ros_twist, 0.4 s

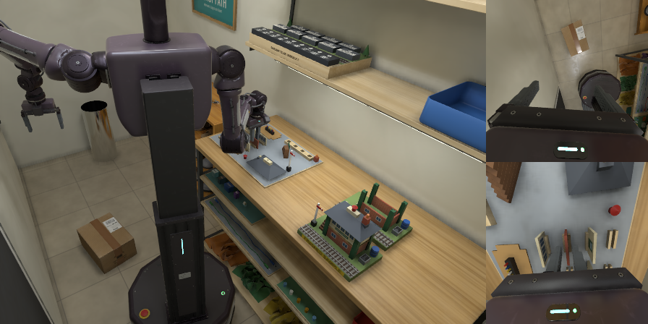R 324 -446 58, 0 0 -100, -29 96 0, 20. L 436 462 173, 0 0 -100, 0 -100 0, 110. Base. Camera -986 87 941, 76 -28 -59, -31 -95 5

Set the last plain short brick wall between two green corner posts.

right_twist: {linear: {x: 0.001, y: 0.001, z: -0.035}, angular: {x: 0.00, y: 0.00, z: 0.02}}
right_gripper: {position: 0.020}
left_twist: {linear: {x: 0.000, y: 0.000, z: 0.000}, angular: {x: 0.00, y: 0.00, z: 0.00}}
left_gripper: {position: 0.110}
cmd_vel: {linear: {x: 0.000, y: 0.000}, angular: {z: 0.000}}
